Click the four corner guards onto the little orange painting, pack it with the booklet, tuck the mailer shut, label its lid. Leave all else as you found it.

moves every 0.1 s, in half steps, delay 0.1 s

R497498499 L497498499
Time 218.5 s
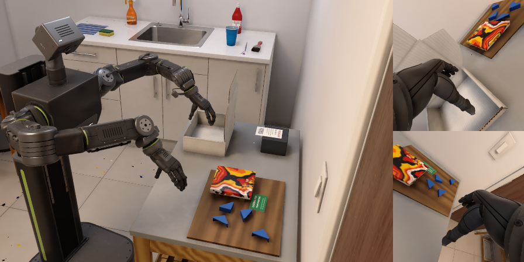C531 R483690492500600500591500458081t513490603i518589604m503590605r489590602l476588586e400635457 L509697603500600500409500543081t513510603i518411604m503410605r489410602l476412586e447663677

R497500499
L497500499
Re504494500 Le500490500
Re504490500 Le500482500
Re506484499 Le498474501
Re506482499 Le500470500
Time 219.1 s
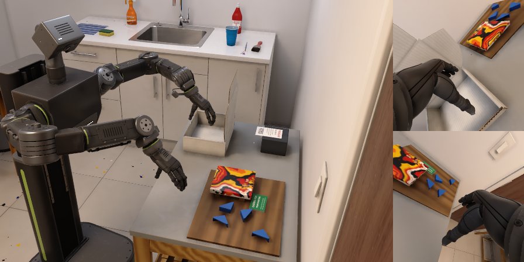C531 R483690492500600500591500458081t513490603i518589604m503590605r489590602l476588586e401634457 L509697603500600500409500542081t513510603i518411604m503410605r489410602l476412586e447661677

Re508480498 Le500466500
R497502499e511478499 Le500462500
Re511474499 L497500499e500458500
Re511472499 Le502458499
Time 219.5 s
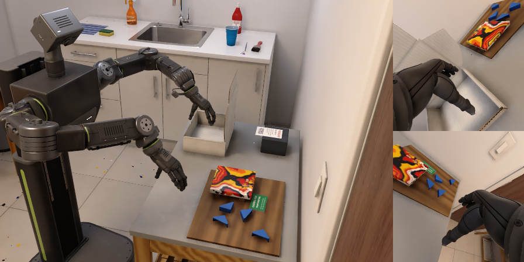C531 R483690492500600500591500458081t513490603i518589604m503590605r489590602l476588586e402630456 L509697603500600500409500542081t513510603i518411604m503410605r489410602l476412586e447655677

Re511472499 Le501458497
Re512472500 Le502458496
Re512472500 Le502458496
Re512472500 Le504460495
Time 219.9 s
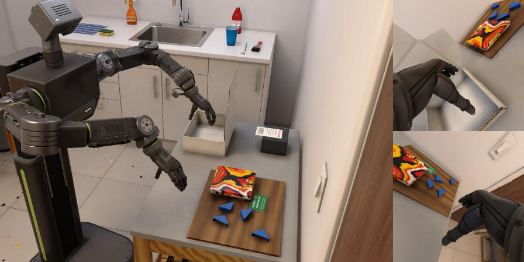C531 R483690492500600500591500458081t513490603i518589604m503590605r489590602l476588586e403625456 L509697603500600500409500542081t513510603i518411604m503410605r489410602l476412586e447647677

R497498499e510472501 Le504462495
Re510476501 Le504466495
Re510478501 L497496499e504470495
Re508480502 Le503474494
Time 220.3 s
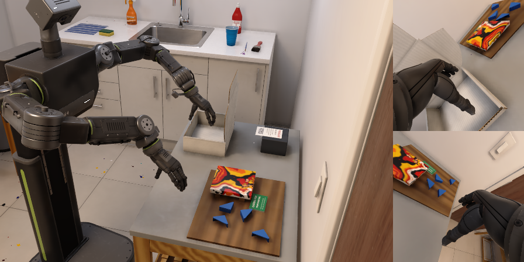C531 R483690492500600500591500458081t513490603i518589604m503590605r489590602l476588586e405621457 L509697603500600500409500543081t513510603i518411604m503410605r489410602l476412586e447641676

Re508482502 Le504478495
R496498500e506484503 Le502482496
Re505488502 Le502486496
R497496499 L498496501
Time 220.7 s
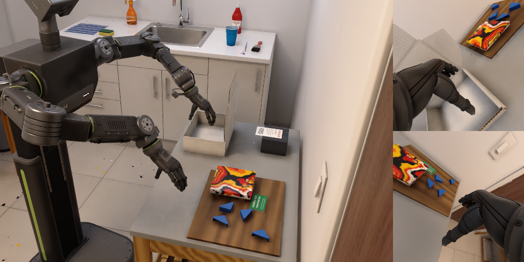C531 R483690492500600500591500458081t513490603i518589604m503590605r489590602l476588586e406618457 L509697603500600500410500543081t513510603i518411604m503410605r489410602l476412586e448638676

hold
L497496499
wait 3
Rr500496501
Ri501500500m501500500r500476499l501487505
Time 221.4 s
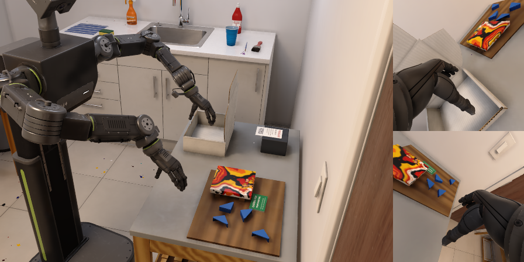C531 R483690492500600500591500458081t513490603i518589604m503590605r489590602l476588586e406618457 L509697603500600500409500543081t513510603i518411604m503410605r489410602l476412586e448637675

Ri502500500r501449481l504461502
Rm502500500r502450459l506446481
Rr503470456l505459462
Rl503483463
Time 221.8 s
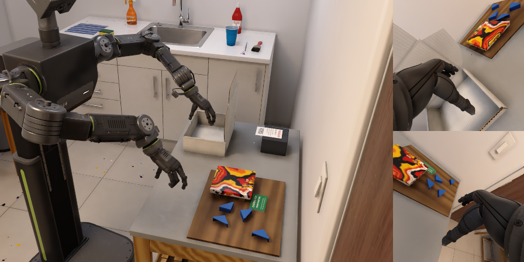C531 R483690492500600500591500458081t513490603i520589604m505590605r491536575l481540580e406618457 L509697603500600500409500543081t513510603i518411604m503410605r489410602l476412586e448637675

hold
Rr500500496l500500496
Rl500500498
R494502501503502501500r500500499
R488506502509504504500
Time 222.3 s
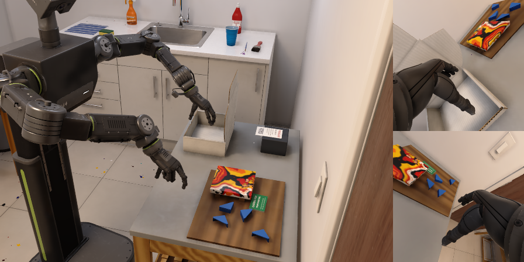C531 R483690492500600500591500458081t513489603i520589604m505590605r492534555l482532551e406618457 L509697603500600500409500543081t513510603i518411604m503410605r489410602l476412586e448637675

R480514505518510508500
R472520507528516512500e487510489
R463524512539522517500e483512487
R456526516549528521500e476514482
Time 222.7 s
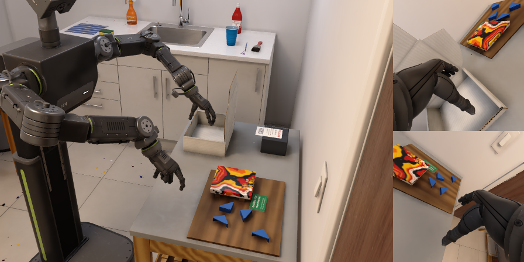C531 R480692493496599510588509453081t513489603i520589604m505590605r492534555l482533550e404619455 L509697603500600500409500543081t513510603i518411604m503410605r489410602l476412586e448637675

R451526523559534524500e473514481
R449522527568542526500e467518478
R448514534578550527500e460526474
R453502534586558529500e454528471
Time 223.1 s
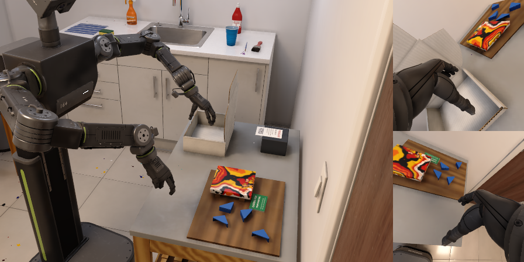C531 R472696498489590543575536444081t513489603i520589604m505590605r492534555l482533550e399622452 L509697603500600500409500543081t513510603i518411604m503410605r489410602l476412586e448637675

R460488534594566532500e446530471
R471474526601574532500e442528471
R486458515606584532500e439530473
R502446495610594532500e429530472
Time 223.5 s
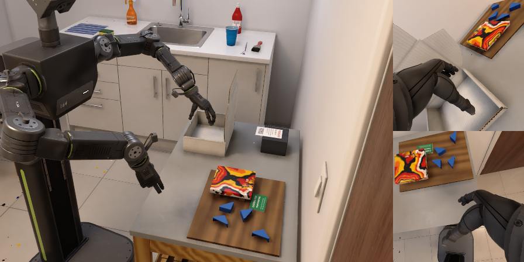C531 R467694505500555584545575451081t513489603i520589604m505590605r492534555l482533550e390627447 L509697603500600500409500543081t513510603i518411604m503410605r489410602l476412586e448637675

R513438467611602533500e425528474
R525436435614610534500e420530476
R530440400615616536500e415528479
R529450364615624536500e409524482
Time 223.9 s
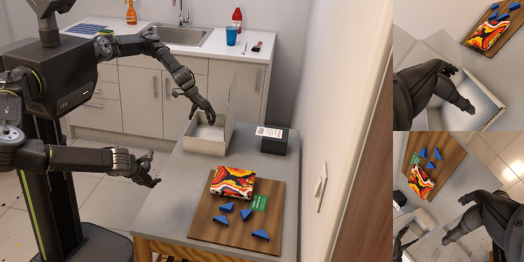C531 R471683500546503589511599490081t513489603i520589604m505590605r492534555l482533550e378631443 L509697603500600500409500543081t513510603i518411604m503410605r489410602l476412586e448637675

R519466331614628539500e411518486
R501486304613632541500e409514490
R477508285612632542500e406512493
R449530276611632545500e407508498
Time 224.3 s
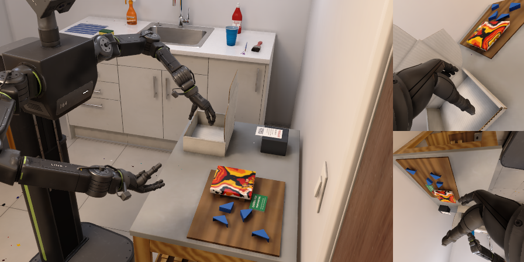C531 R476676472593480530504588548081t513489603i520589604m505590605r492534555l482533550e364633441 L509697603500600500409500543081t513510603i518411604m503410605r489410602l476412586e448637675

R417550278611630545500e409502501
R389566292608628544500e411496505
R364576313607624543500
R346582342606618541500
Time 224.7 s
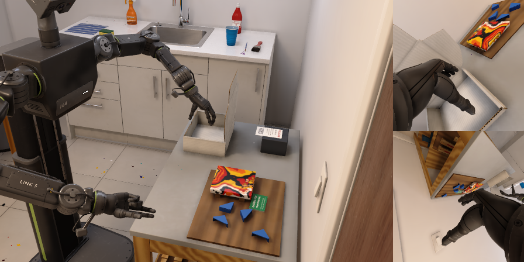C531 R463685435589509456534551579081t513489603i520589604m505590605r492534555l482533550e349633442 L509697603500600500409500543081t513510603i518411604m503410605r489410602l476412586e448637675

R333580372604612537500
R330572403600606535500
R332562432597598530500
R341550459593590526500
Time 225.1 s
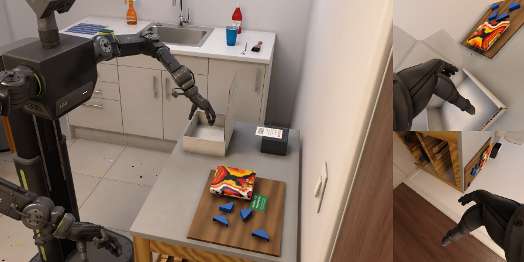C531 R436700414546557432573519565081t513489603i520589604m505590605r492534555l482533550e337630444 L509697603500600500409500543081t513510603i518411604m503410605r489410602l476412586e448637675

R356538481588582521500
R372526497582576515500
R389514508576568512500e455474519 Le502504499
R407504514568560507500
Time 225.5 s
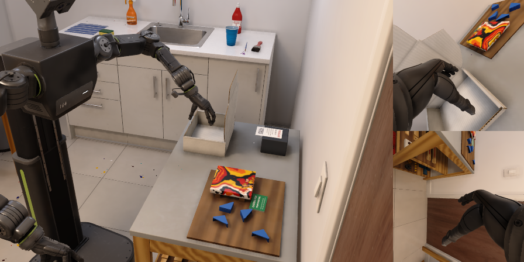C531 R415707411514586451593505536081t513489603i520589604m505590605r492534555l482533550e330627447 L509697603500600500409500543081t513510603i518411604m503410605r489410602l476412586e448637675

R423496518560552505500
R439490518551544501500
R452488516544536500500
R464488514534528499500
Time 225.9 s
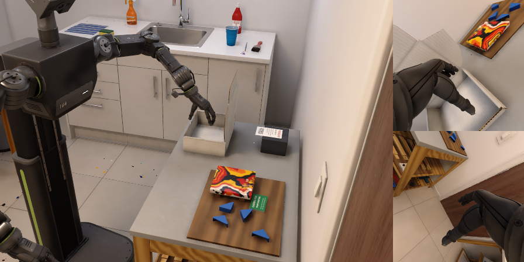C531 R400707415500599485600500504081t513489603i520589604m505590605r492534555l482533550e322623450 L509697603500600500409500543081t513510603i518411604m503410605r489410602l476412586e448637675

R475490509525520500500
R483492507515512498500
hold
hold
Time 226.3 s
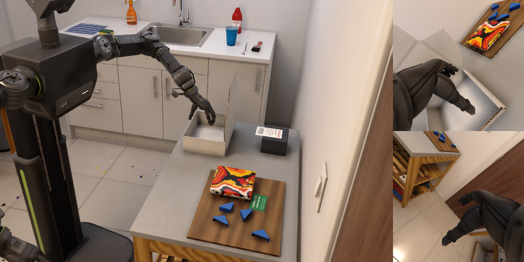C531 R396706417500600499600500493081t513489603i520589604m505590605r492534555l482533550e321622451 L509697603500600500409500543081t513510603i518411604m503410605r489410602l476412586e448637675

hold
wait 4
R498498504
hold
hold
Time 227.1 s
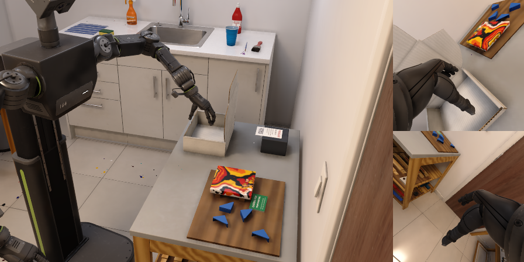C531 R396706417500600500600500492081t513489603i520589604m505590605r492534555l482533550e320622452 L509697603500600500409500543081t513510603i518411604m503410605r489410602l476412586e448637675

R498498501
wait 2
B500500502
B500498508
B501496517
B502494527
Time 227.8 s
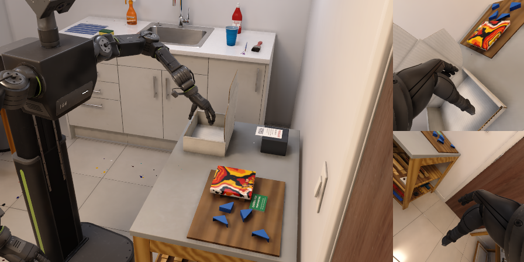C531 R398705417500600500600500494081t513489603i520589604m505590605r492534555l482533550e323622450 L508697605500600500409500541081t513510603i518411604m503410605r489410602l476412586e445637676

B502492537
B502489545
B503487553
B504486560
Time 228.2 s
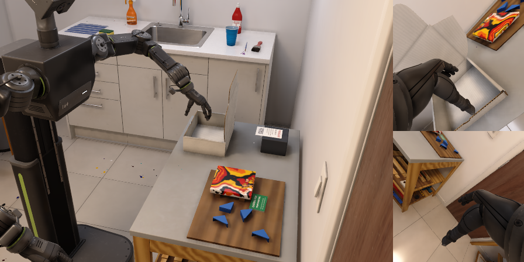C531 R415705418500600500600500505081t513489603i520589604m505590605r492534555l482533550e338622441 L503697617500600500405500530081t513510603i518411604m503410605r489410602l476412586e430637681

B504485566
B504484571
B505483576
B505482580
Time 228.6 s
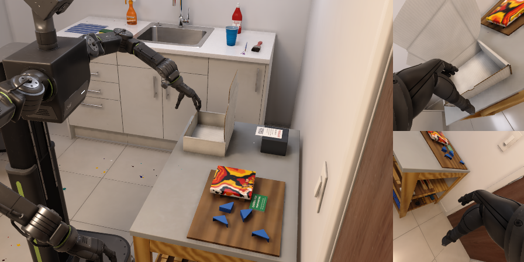C531 R443705424500600500597500525081t513489603i520589604m505590605r492534555l482533550e365622431 L491697636500600500401500511081t513510603i518411604m503410605r489410602l476412586e406637685

B505481583
B505481584
B505481584
B505481583
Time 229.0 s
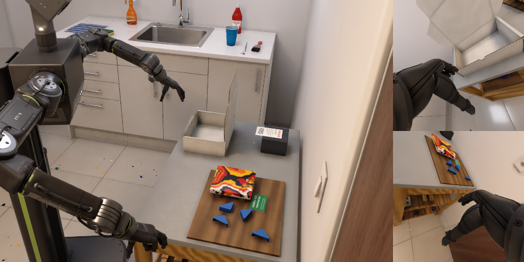C531 R476705439500600500588500548081t513489603i520589604m505590605r492534555l482533550e399622427 L470697656500600500401500486081t513510603i518411604m503410605r489410602l476412586e376637683

B505482581
B505482578
B505483573
B504484568
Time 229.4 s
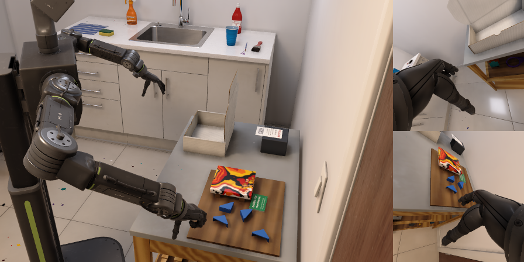C531 R504705461500600500574500567081t513489603i520589604m505590605r492534555l482533550e430622431 L447697671500600500407500464081t513510603i518411604m503410605r489410602l476412586e349637675

B504486562
B503488556
B503489548
B502491540
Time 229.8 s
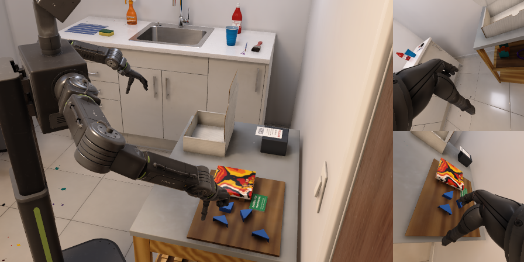C531 R520706481500600500561500579081t513489603i520589604m505590605r492534555l482533550e452622438 L427697677500600500415500448081t513510603i518411604m503410605r489410602l476412586e332637665

B501493531
B501495522
B501497512
hold
